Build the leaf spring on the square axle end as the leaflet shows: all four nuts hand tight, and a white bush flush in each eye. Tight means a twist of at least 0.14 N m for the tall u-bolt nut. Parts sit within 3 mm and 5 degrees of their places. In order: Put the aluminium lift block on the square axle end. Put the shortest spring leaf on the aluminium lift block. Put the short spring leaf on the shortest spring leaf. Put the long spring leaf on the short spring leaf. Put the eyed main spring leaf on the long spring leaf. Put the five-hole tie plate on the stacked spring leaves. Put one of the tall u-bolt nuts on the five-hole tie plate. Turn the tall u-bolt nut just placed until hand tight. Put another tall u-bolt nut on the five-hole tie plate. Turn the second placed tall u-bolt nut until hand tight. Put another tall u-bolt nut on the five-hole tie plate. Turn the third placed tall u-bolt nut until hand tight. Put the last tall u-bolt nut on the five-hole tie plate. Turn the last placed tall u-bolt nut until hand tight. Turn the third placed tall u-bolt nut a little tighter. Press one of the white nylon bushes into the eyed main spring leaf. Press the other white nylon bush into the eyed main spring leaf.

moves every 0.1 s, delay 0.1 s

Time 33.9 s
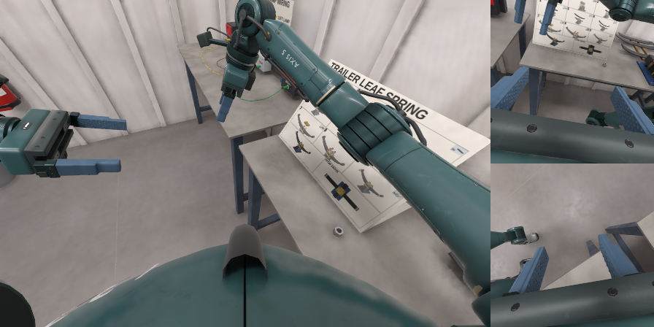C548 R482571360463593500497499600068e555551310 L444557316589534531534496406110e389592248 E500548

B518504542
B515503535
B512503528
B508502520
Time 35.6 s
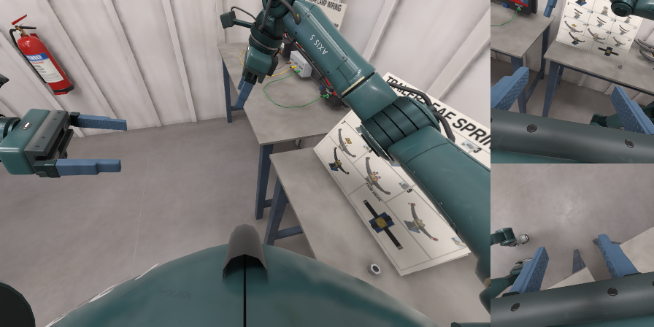C548 R497561366463592511505490599068e564548313 L444557316589534531534496406110e388592247 E500548

R554467515508508500500e531489495
R553467510508508501500e530491494
R554465507508508501500e535485491
R555465504507508500500e537480488
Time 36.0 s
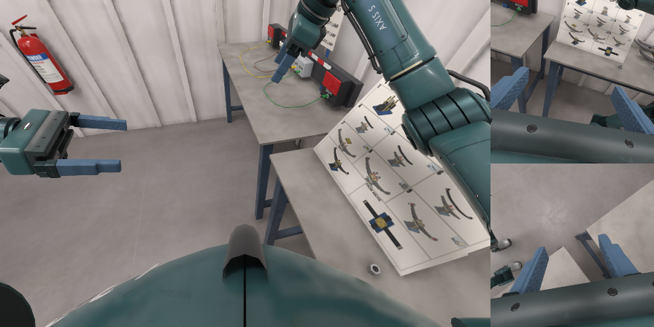C548 R520547373464589527517478596068e578543311 L444558316589534531534496406110e388593247 E500548

R555465502507508500500
R555467499506508501500
R556468497506508502500
R556468494506508502500e532484480
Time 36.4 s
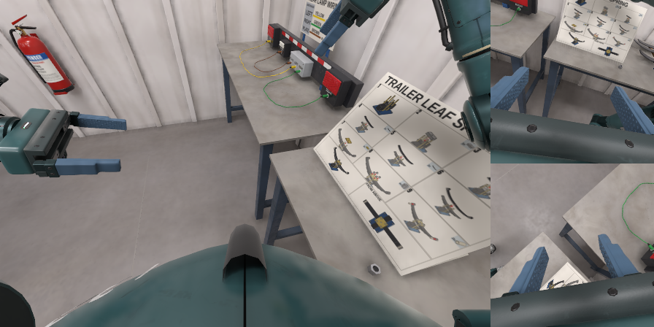C548 R544532374467586540529469591068e593536305 L444557316589534531534496406110e388592247 E500548

R556470492505509502500
R557472489505509503500
R557475488505508503500
R558477487504508503500
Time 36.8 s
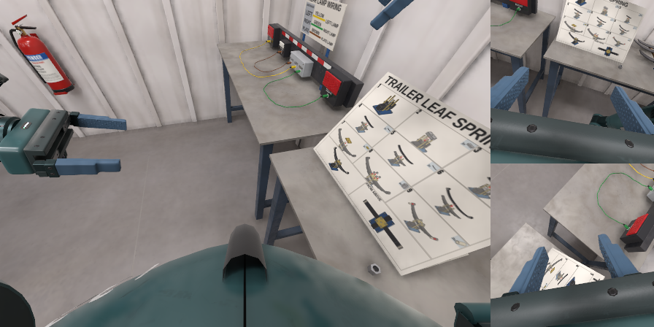C548 R568519371470581551541463583068e606531296 L444557316589534531534496406110e388592247 E500548

R559481485503508504500
R560486483503508505500
R559491482503509506500
R558498481502509507500
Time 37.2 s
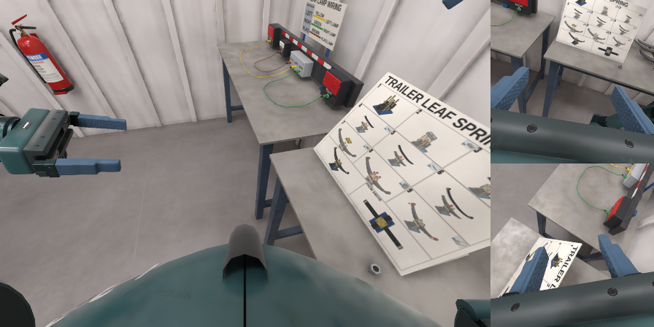C548 R594511365471576559553462576068e616529286 L444557316589534531534496406110e388592247 E500548

R558506481501508507500
R557514481500508507500
R554522481498508508500
R549531482497507508500
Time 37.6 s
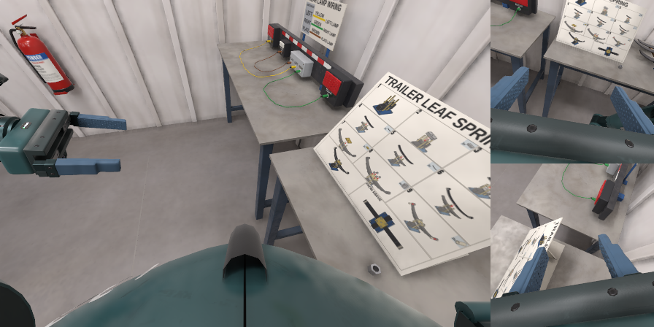C548 R619513357471572563566467567068e624531275 L444557316589534531534496406110e388592247 E500548

R544539483496507508500
R539544486495507508500
R536549487494506507500
R531553489494506506500
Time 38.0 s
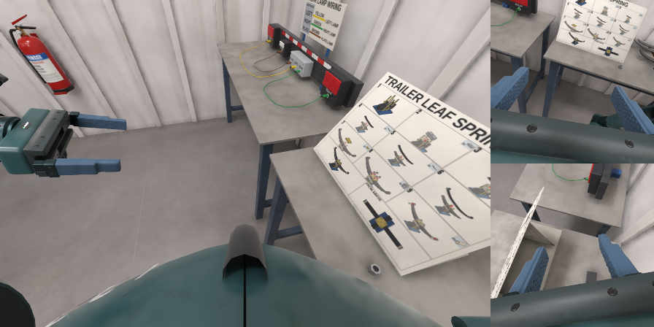C548 R639529350468572562576480561068e630537263 L444557316589534531534496406110e388592247 E500548

R527556491493506505500
R523558492492506503500
R520560493491506502500
R518561494491507501500
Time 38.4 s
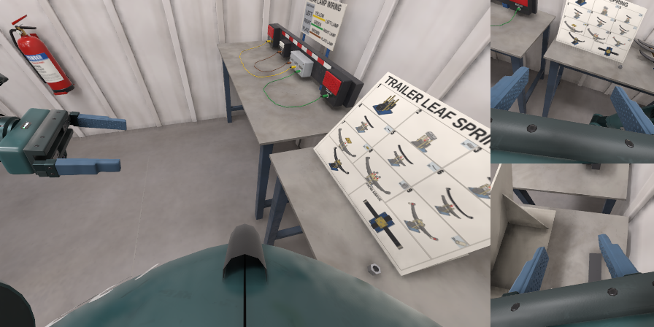C548 R651553346468575557583493556068e632542255 L444557316589534531534496406110e388592247 E500548

R517562495491507499500
R516564494490508497500
R514563494489508496500
R512557495489508496500
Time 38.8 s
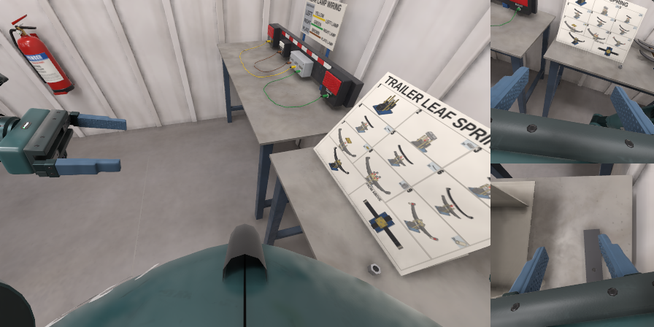C548 R658581343474583550588499547068e632545253 L444557316589534531534496406110e388592247 E500548

R509549496491507496500
R506535496494505497500
R504521497496503498500
R502509499
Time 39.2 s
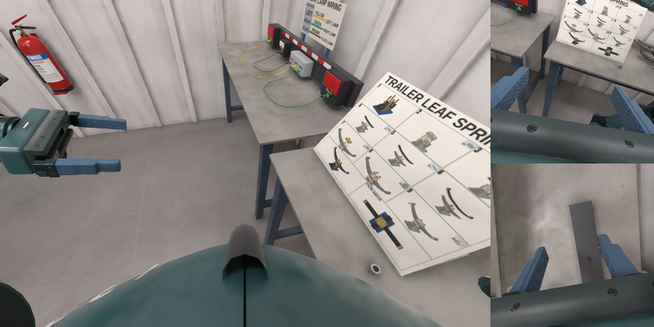C548 R662602341483590541592501539068e631550255 L444557316589534531534496406110e388592247 E500548

hold
hold
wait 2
R506504498
R511510496500499500500
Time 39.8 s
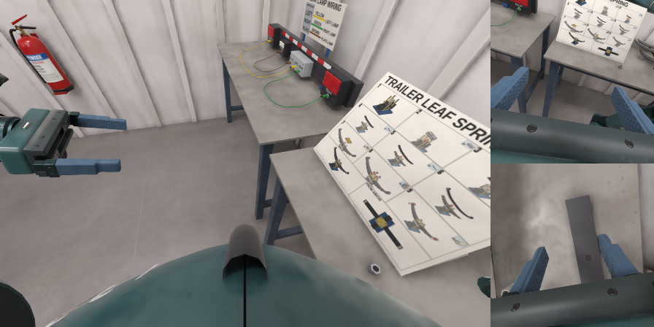C548 R663604341484591539593500538068e631551256 L444557316589534531534496406110e388592247 E500548

R512517496
R511523497
R507524498
R502523499
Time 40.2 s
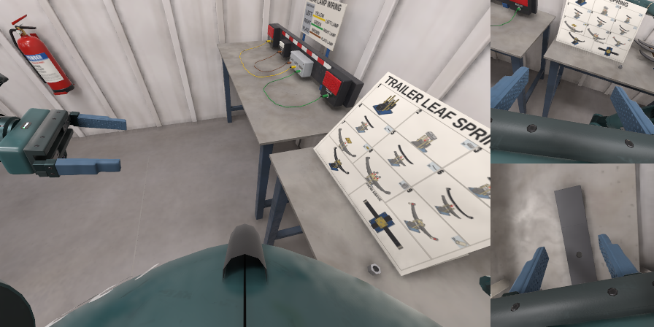C548 R667611339483591539592500538068e629554259 L444557316589534531534496406110e388592247 E500548

R500517499
R500510500
R501504500
hold
